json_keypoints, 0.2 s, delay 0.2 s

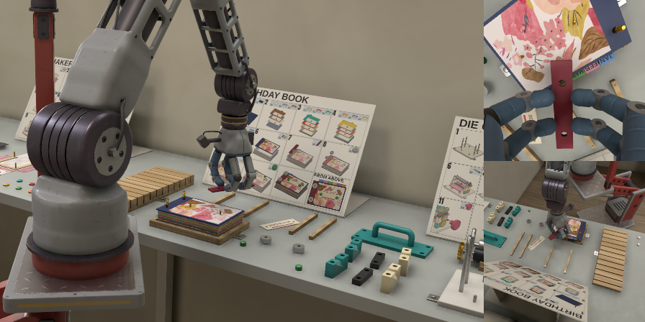R 611 385 79, 1 1 -100, -36 93 0, 16, tips 18 -18 130, 18 15 129, -18 15 130, -18 -17 130. Base. Camera 326 -1056 557, 20 94 -27, 98 -19 6
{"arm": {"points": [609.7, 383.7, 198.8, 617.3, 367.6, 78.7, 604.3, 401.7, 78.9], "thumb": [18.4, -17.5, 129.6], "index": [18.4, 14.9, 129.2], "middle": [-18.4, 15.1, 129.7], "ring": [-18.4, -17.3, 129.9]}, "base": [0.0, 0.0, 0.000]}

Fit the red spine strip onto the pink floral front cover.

{"arm": {"points": [511.3, 385.9, 193.3, 519.8, 379.7, 73.2, 503.8, 394.1, 73.3], "thumb": [18.4, -7.1, 123.1], "index": [18.4, -3.6, 117.7], "middle": [-18.4, -4.4, 117.2], "ring": [-18.4, 5.2, 115.5]}, "base": [-0.1, 0.1, 0.000]}
